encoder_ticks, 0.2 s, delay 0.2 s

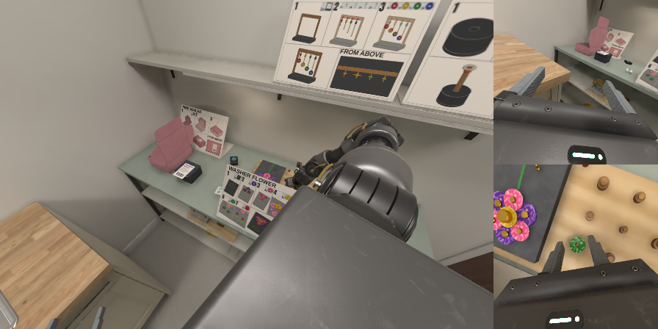R joints 1 81 -60 93 -12 -27 -54, 303 -661 69, 32 -28 -91, -66 -75 0, 45. L joints 15 51 -75 93 38 13 -136, 489 256 162, 81 -58 -7, -58 -81 -5, 110. Torso joints 945. Base. Head -48 45. Camera 104 -61 823, 47 -53 -71, -74 -67 0
2065,2974,1370,3108,1911,1737,1438,45,2216,2628,1196,3108,2476,2200,505,110,945,0,0,2048,1502,2560

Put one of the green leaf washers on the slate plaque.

2066,2955,1369,3086,1917,1738,1427,45,2216,2628,1196,3108,2476,2200,505,110,945,0,0,2048,1502,2560
